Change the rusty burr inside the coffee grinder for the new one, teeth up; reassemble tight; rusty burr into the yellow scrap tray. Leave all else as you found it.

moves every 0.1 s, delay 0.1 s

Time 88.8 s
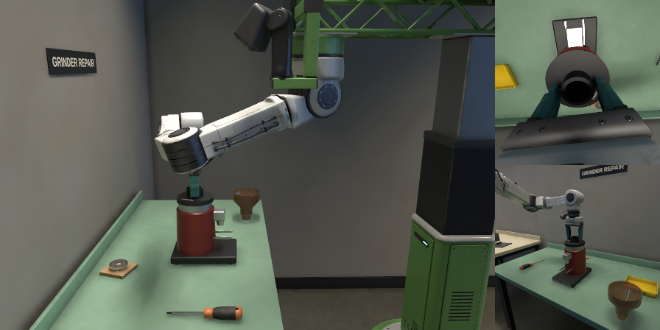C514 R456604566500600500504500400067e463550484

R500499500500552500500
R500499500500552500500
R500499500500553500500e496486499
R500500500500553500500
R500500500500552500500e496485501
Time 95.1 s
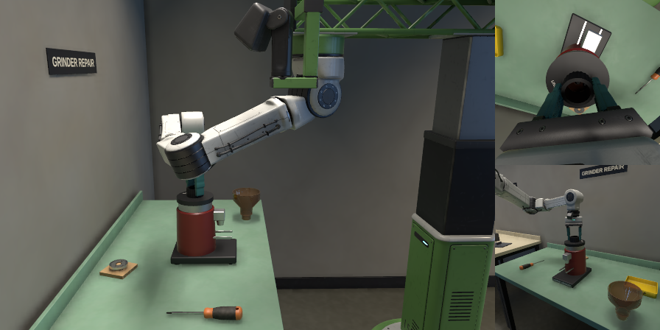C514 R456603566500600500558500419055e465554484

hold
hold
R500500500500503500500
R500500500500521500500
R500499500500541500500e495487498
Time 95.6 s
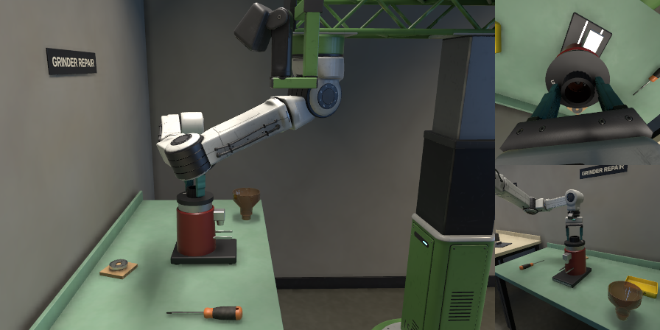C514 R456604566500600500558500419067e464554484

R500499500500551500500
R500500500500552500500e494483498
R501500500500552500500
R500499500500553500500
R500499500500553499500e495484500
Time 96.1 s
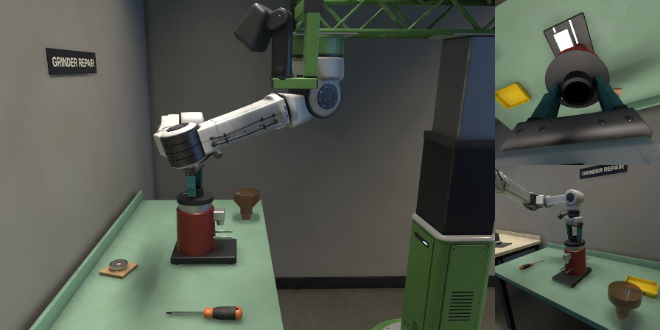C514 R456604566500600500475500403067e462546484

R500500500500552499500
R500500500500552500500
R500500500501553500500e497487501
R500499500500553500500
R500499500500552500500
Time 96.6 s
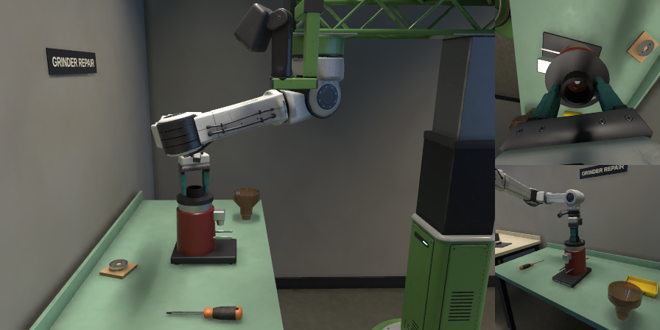C514 R456604566500600500406500467067e460539484

R500500500500552500500
R500500500500553500500e497488502
R500499501500553500500
R501500500500553500500
R500500500500552500500e499492499
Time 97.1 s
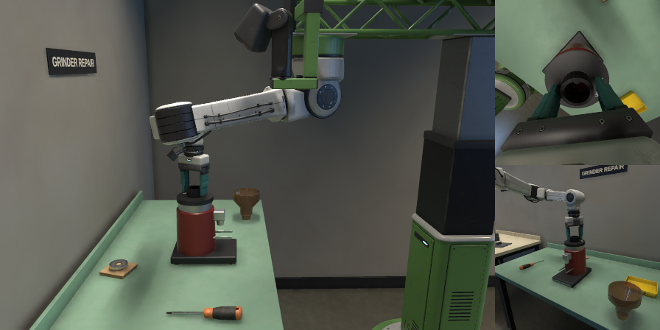C514 R456604566500600500420500560067e458533484

R500499500500552500500
R500499500500553499500e498490501
R500500500500553499500
R500500500500552500500e498490501
R501500500500549500500
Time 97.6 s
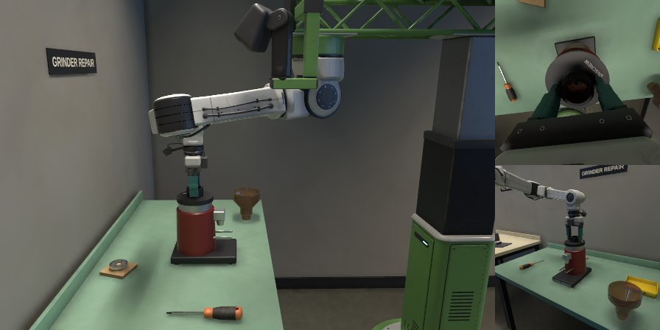C514 R456604566500600500504500600067e457529485

R500499500500531500500
R500499500
R500500500500502500500
R500500500500500500460
R500500500500500500460
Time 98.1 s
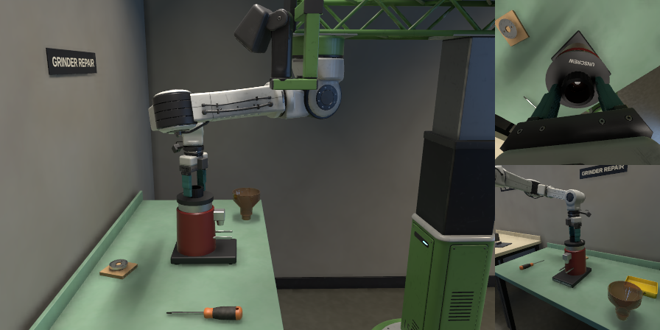C514 R456604566500600500549500587067e457526486

R500499500500500500460
hold
R500500500500500500460
R500500500500500500460
R500500500500496500490
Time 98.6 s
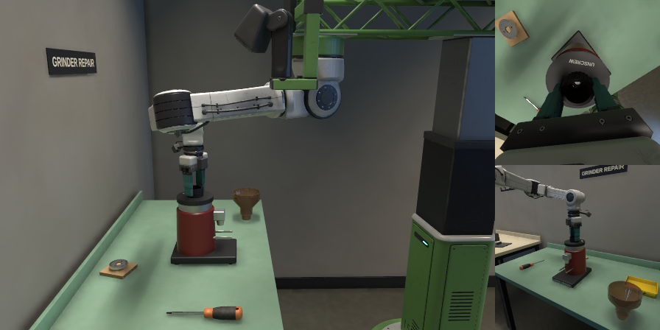C514 R456604566500600500549500587054e457526486

R500500500500478500490
R500500500500459500490e501504498
R501500500500449500500
R501500500500448500500
R501500500500448500500e502509498
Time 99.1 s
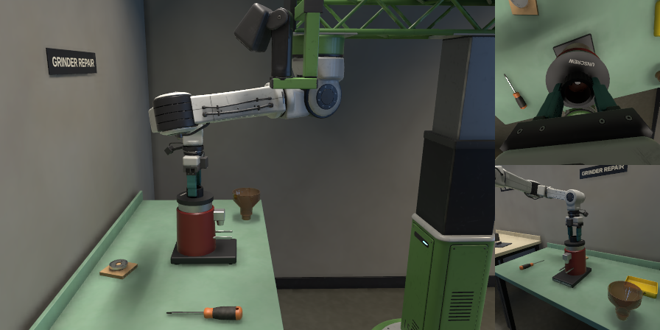C514 R456604566500600500501500600054e457528485

R501500501500447501500
R500500501500447501500e501507499
R500500501500448500500
R500500501500448500500
R500500501500448500500e502509499
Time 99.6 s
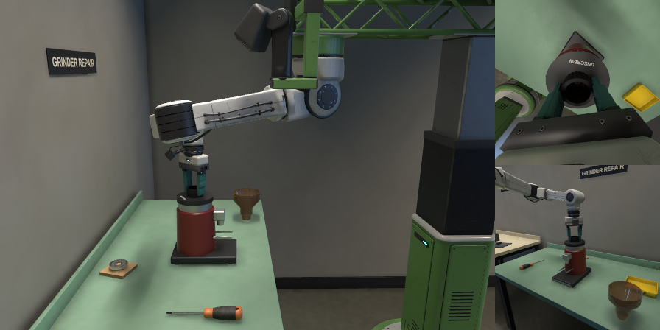C514 R456604565500600500418500557054e458533484

R500500501500448500500
R500500501500447501500
R500500501500447501500e503512499
R500500502500448501500
R499500501500448501500e502509501
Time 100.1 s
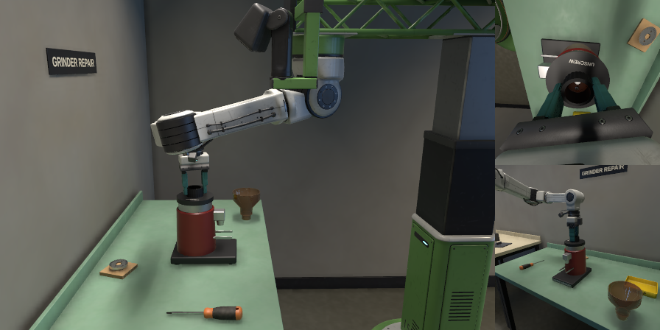C514 R456604565501600500407500463054e460539483

R499500501500447501500
R499500501500447501500
R499500501500448501500e504513502
R499500501499448501500
R499500501499447501500
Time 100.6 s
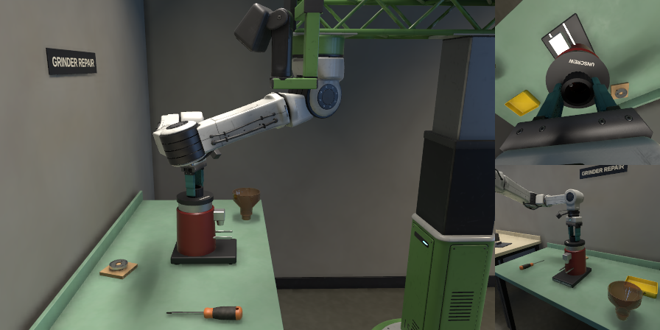C514 R456603566501600500469500405054e462546483

R499500501499447500500e504514503
R499500500499451500500
R499498500499470500500
R499496500500489500500
R500496500
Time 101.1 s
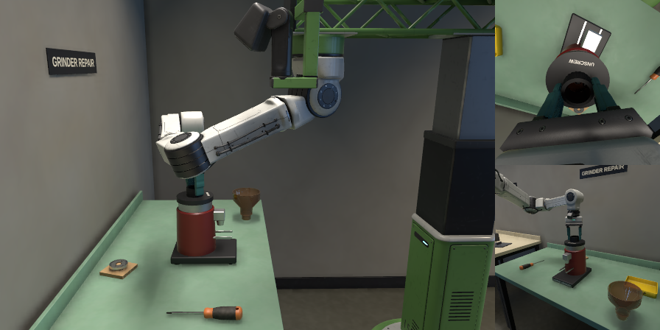C514 R456603566501600500558500419054e464553484

R500497500500500501500
hold
hold
R500492500
R499485497500501500500
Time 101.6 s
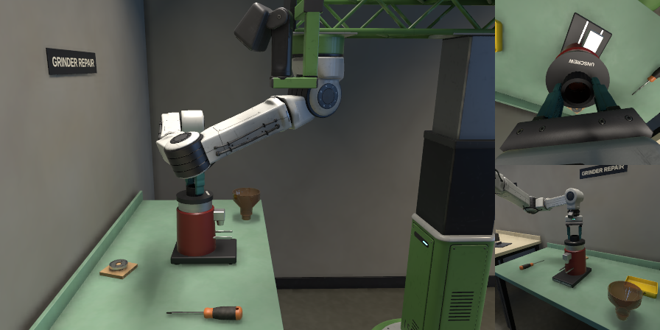C514 R456602566500600500560500420054e464553484

R496483487500503500500
R492485475500506500500e505488476
R488491463500510500500e511488466
R486497455500514500500e517490461
R485500451500515500500e522492458
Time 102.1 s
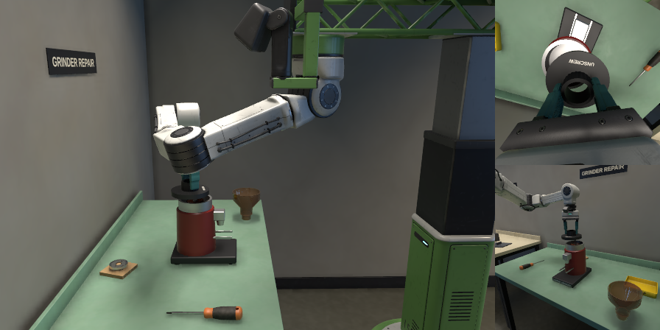C514 R453596556500600500552500415054e466548475

R484501450500515500500e524492460
R484502450500516500500e525492464
R485506452499516500500e525494467
R488520462499516500500e521502477
R492535474500516500500e517511487
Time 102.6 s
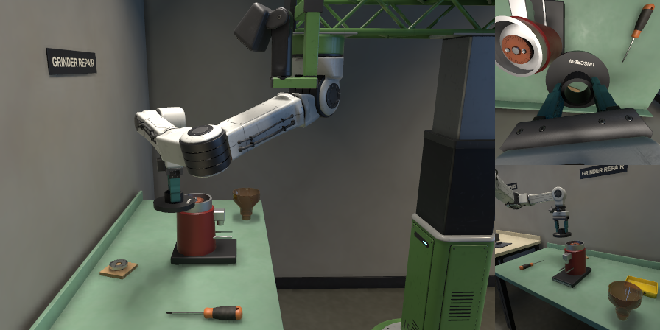C514 R444597529500600500526500403054e479544455

R496545486500516500500e513517495
R498549493500515500500e509519501
R499552497500515500500e506520505
R499552497500516500500e505520506
R500550497500516500500e504519507
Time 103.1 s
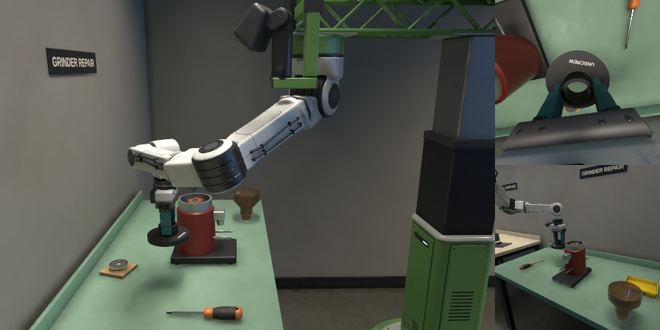C514 R442621521500600500497500400054e486553452

R500547498500514500500e504518508
R500542498500510501500e503516508
R500537499500506501500
R500530499
R500523500
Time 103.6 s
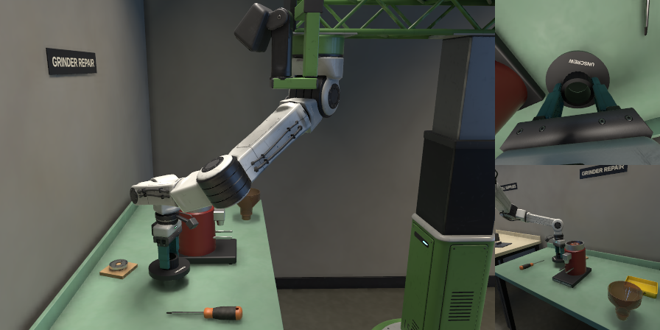C514 R441646520500600500475500403054e488562456

R500517500
R500512500500500500516
hold
R500501500
hold
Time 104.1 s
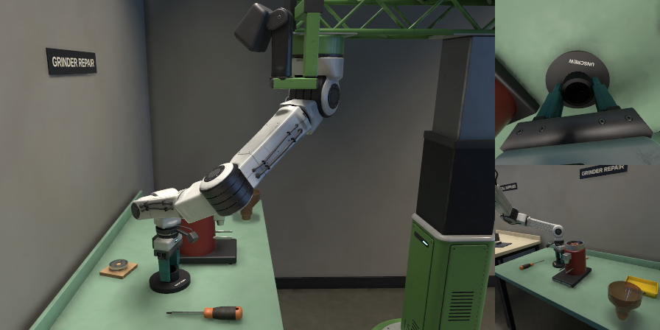C514 R441655520500600500474500403054e489567459

hold
R500499500
hold
hold
R501488500
R503477498500500500486
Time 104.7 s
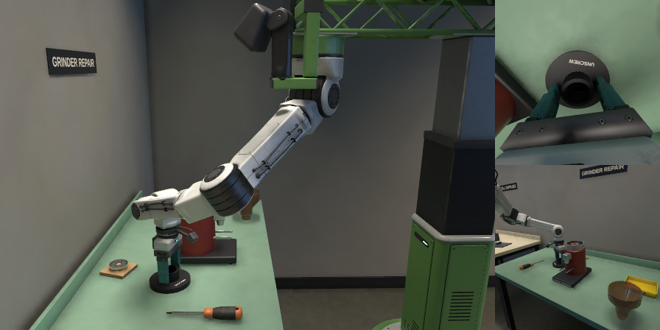C514 R441655520500600500474500403070e489567459

R511472489500499500500e506484482
R522475480500498500500e516483474
R533483470500497500500
R539492465500496499500
R541498462500496499500
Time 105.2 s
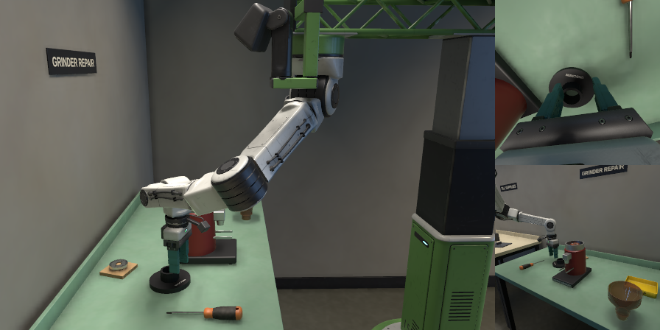C514 R452643510499600500478500403056e496560448

R542500462500496499500
R542500462500495500500e548487473
R541500462500495500500
R539500464500496499500
R536501468500496499500
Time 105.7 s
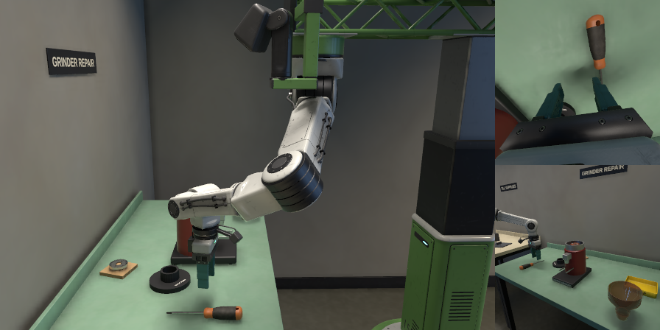C514 R472643492499600500485500401056e522554432

R531503472500497500500
R525505477500497500500
R519507483
R513508488499498499500
R507505494
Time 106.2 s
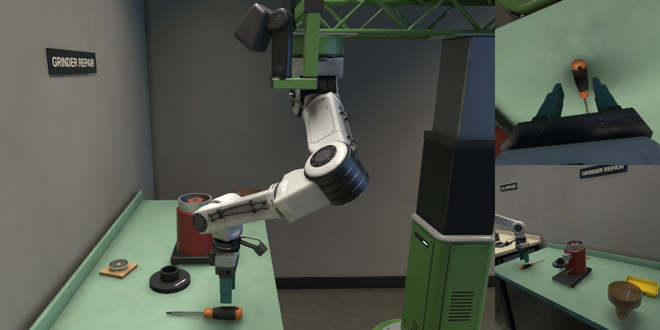C514 R488645478500600500491500400056e542549427

R502501498500500500500
hold
hold
R499509500
R498519500
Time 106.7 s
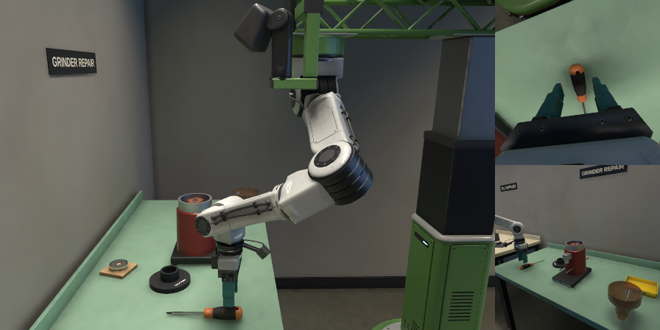C514 R489647476500600500492500400056e544549427

R498525500
R499525500
R500521500
R500516500
R500508500
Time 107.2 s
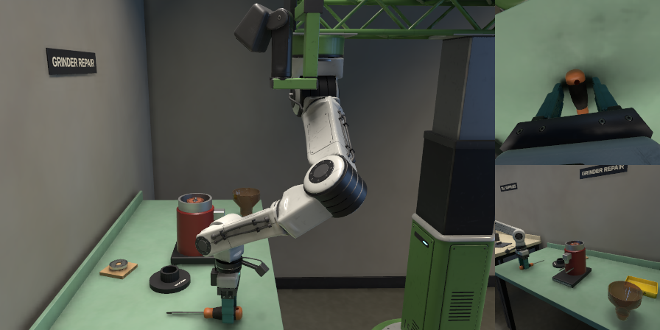C514 R489659476500600500491500400056e542556430

hold
hold
R500500500500500500496
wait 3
R500499500500500500496
R500499500500500500496
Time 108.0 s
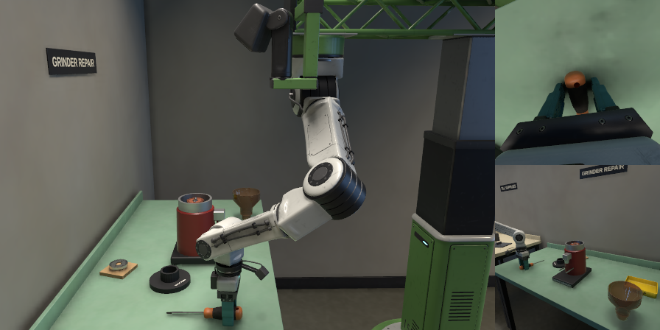C514 R489660476500600500492500400052e542557431

R500499500500500500496
R500500500500500500496
R500500500500500500496
R500500500500500500496
R500500500500500500496
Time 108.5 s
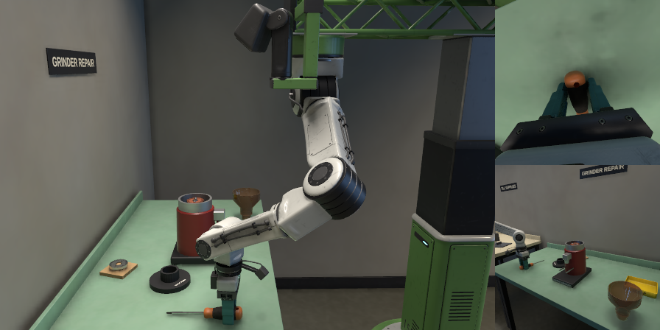C514 R489660476500600500492500400041e542557431

R500500500500500500496
R500499500500500500496
R500499500500500500496
R500500500500500500496
hold
R500500501500500500496
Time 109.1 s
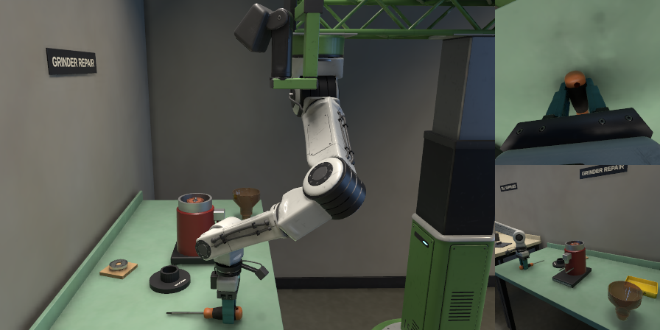C514 R489660476500600500492500400033e542557431

hold
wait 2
R500488500e498490496
R500476501500501500500
R499464502500504500500
R498456503500509500500
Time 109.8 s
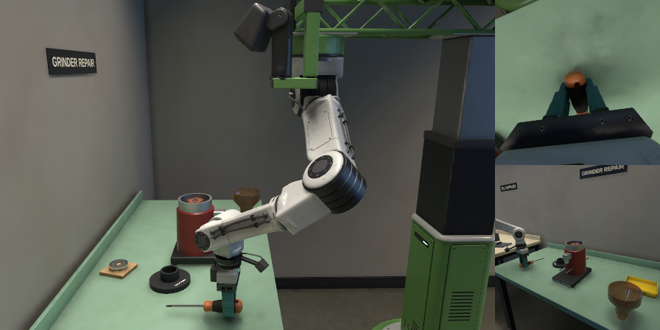C514 R489654477500600500490500400033e542554429

R497447506500519500500
R496442508500529500500
R495441510500533500500e488459492
R494441511500534500500e500477496
R493442514500534500500e503492499
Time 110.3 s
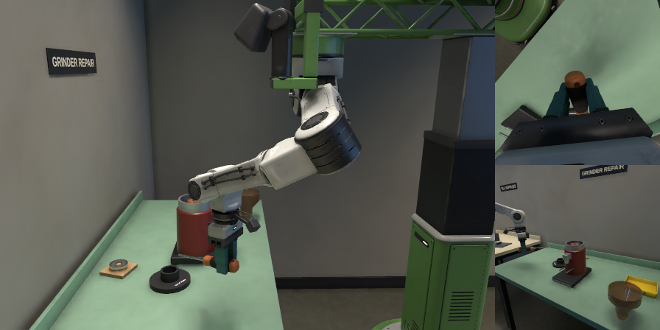C514 R487624480500600500448500415033e536533424

R490445519501535500500e497501500
R484453529501539503500e481506503
R478462539502542506500e467510506
R474473547502544509500
R471481552502544511500
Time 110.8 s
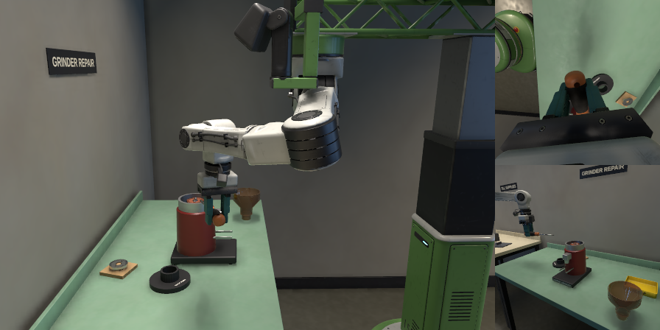C514 R480600493496600502407497463033e529533425

R471484554501545512500e444498518
R471484554499545513500e445500522
R471484553497544514500e445496526
R471484553496544514500e448496529
R470484553495544515500e451493533
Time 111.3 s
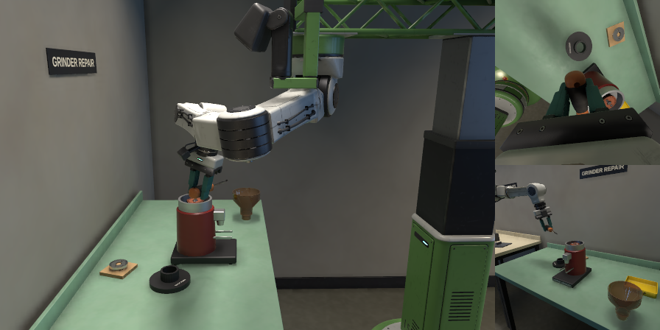C514 R463590524478597511418475551033e499531435

R471483554493543516500e454500536
R471483553492542517500e458496538
R471483553490541518500
R471483552489541519500
R472484551488540519500
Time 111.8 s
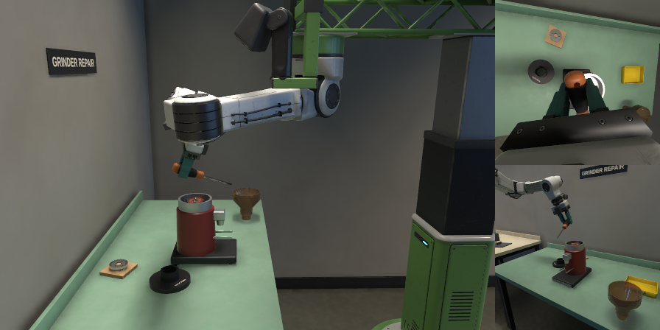C514 R447581553462590521489473596033e474527456

R474486547488536518500
R477488543488530516500
R481494535491522512500
R485501527494514508500
R493509516497507504500
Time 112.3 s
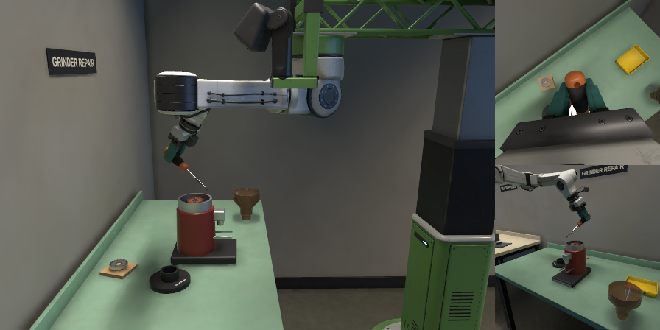C514 R435576574451583527544496590033e460515476

R498513506
R500509500
hold
hold
hold
R501505500
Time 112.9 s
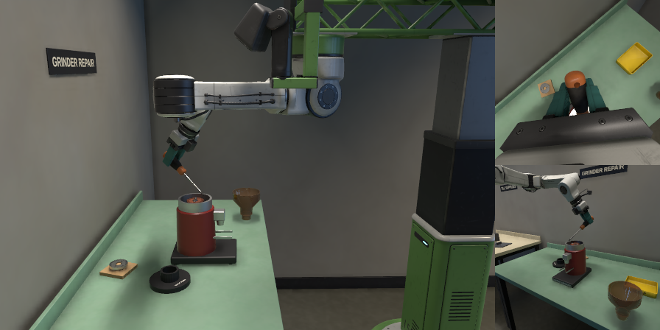C514 R433580578450582528549500587033e458517481

R501509500
R500511500
R500509500
R500508500
R501506499
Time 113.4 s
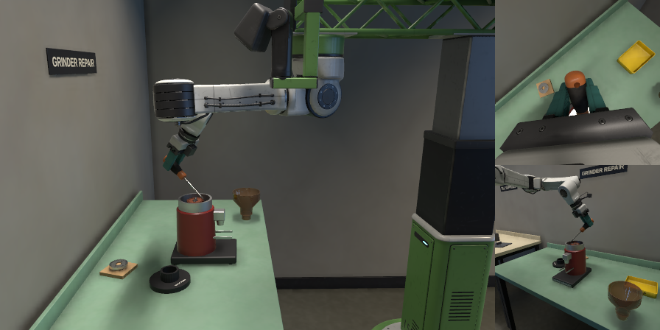C514 R433585578450582528549500587033e458520481

R505503497
R509499495
R512493494498500497500
R514487493496500493500
R516484491494500490500
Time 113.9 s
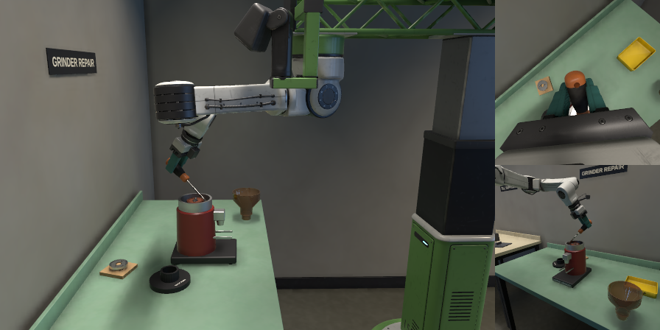C514 R436585577451583527549500587034e459520480

R517484490494500489500
R519484489494500489506
R521485488493500489500e501483500
R523486488493500488500e501485500
R523487487494500488500e502490500
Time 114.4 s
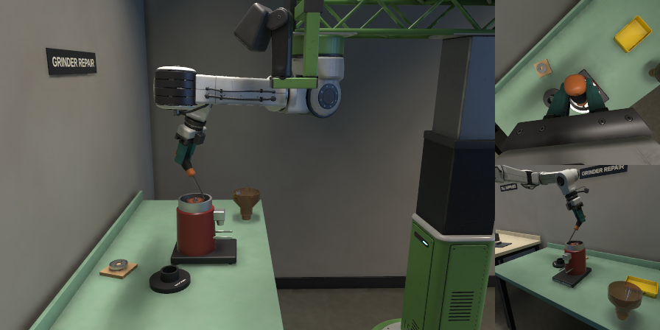C514 R446577571468593518549500587032e459511479

R524489486494500488500e502493499
R525491486493500488500e501494500
R524494487493500489500e501494499
R523495487494500489500
R520497489495500490500
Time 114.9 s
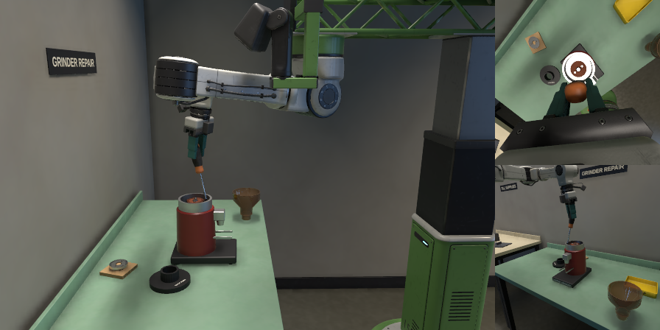C514 R458572565486599508549500587032e460507478

R516498492496500493500
R511500494497500495500
R506499496498500497500
R500499500499500498500
R496498502
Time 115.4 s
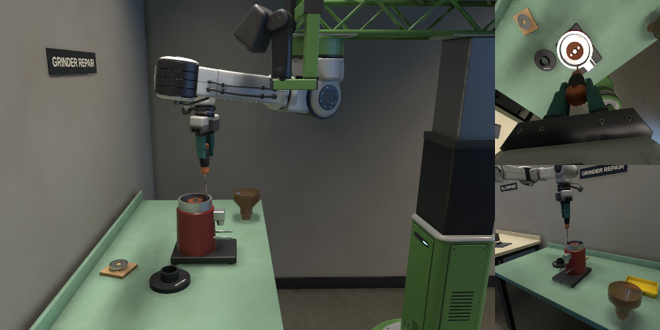C514 R466571560499600501549500587032e461507477

R493496504499500499506
R493494504500500500500
R494493504
R496492503
hold
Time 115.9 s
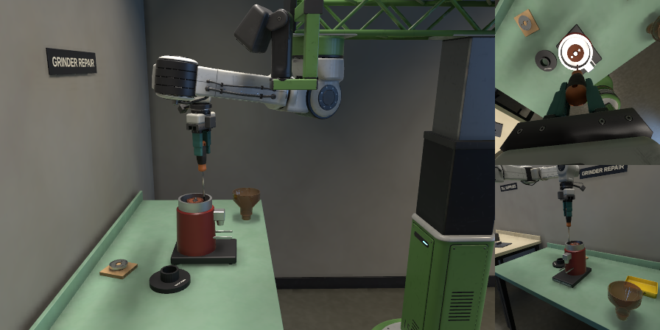C514 R463569561501600500549500587032e460507479

R499498500
hold
hold
hold
hold
R497500504500505501490
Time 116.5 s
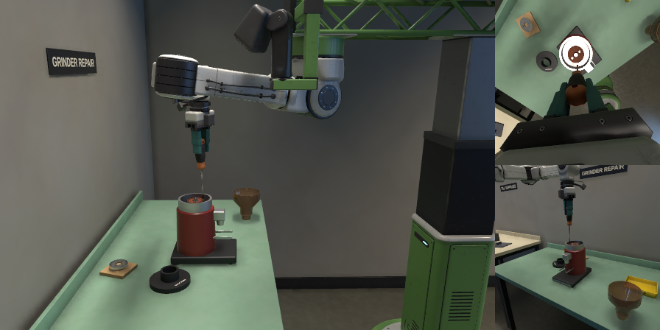C514 R463568562500600500549500587032e460506479

R493500509500510501500
R489500514500512500500e494501514
R486500516500512500500e494499516
R488500514500512500500
R492500510500511500500
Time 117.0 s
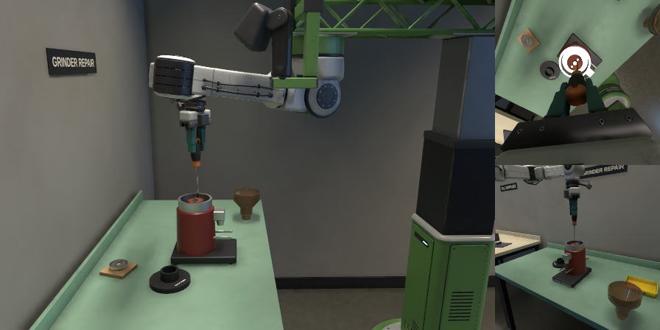C514 R458568567500600500563500578031e458507485

R495499506500507500500
hold
hold
hold
R501503499
R501507499
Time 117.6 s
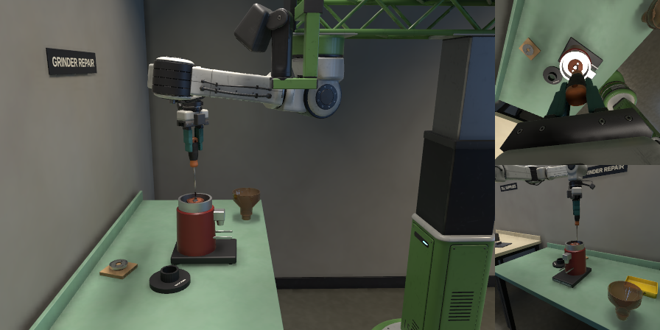C514 R456568570500600500571500571031e457507488

R501507500
R500505500500496500500
R500504499500478500500e500500501
R500504499500458500500e501495498
R500504499500448500500e501494500
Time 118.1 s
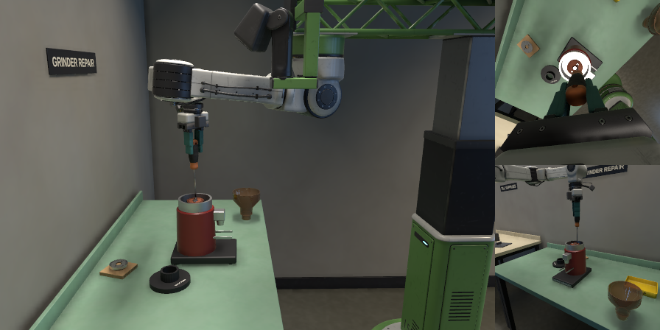C514 R456570570500600500561500580031e457508487

R501504499499445500500e500497502
R501504499499445500500e500497501
R501504499500445500500e501494501
R500503499500445500500e501493500
R500503500499445499500
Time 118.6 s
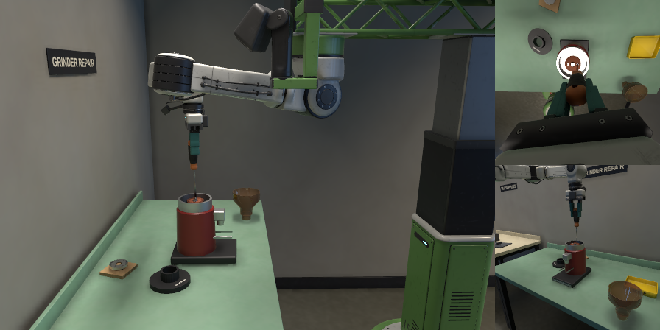C514 R456570570500600500477500597031e457505487

R500503500499445499500e500495502
R501503500500446500500
R501503500500446500500e501493501
R501503500500445500500
R501503500500445500500e501493502
